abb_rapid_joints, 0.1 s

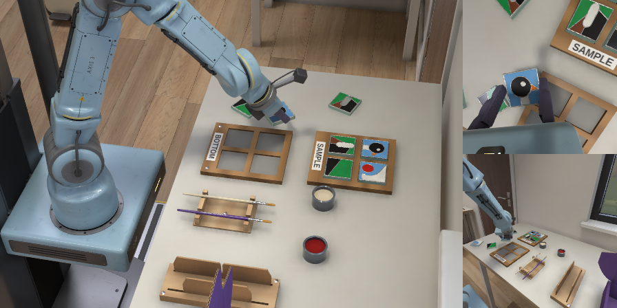R joints -29 13 -8 129 60 13 102, 477 199 61, 44 33 -83, 60 -80 0, 57. Torso joints 356. Camera 672 -1070 1193, -17 70 -70, 98 21 -3
MoveAbsJ [-29.1,13.3,-7.9,129.0,60.1,13.1,101.8], vmax, fine, tool0;
g_MoveTo 57.0;
Set_torso [356.1];

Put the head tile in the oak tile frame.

MoveAbsJ [-37.2,11.8,-16.1,131.7,57.3,7.7,116.3], vmax, fine, tool0;
g_MoveTo 49.3;
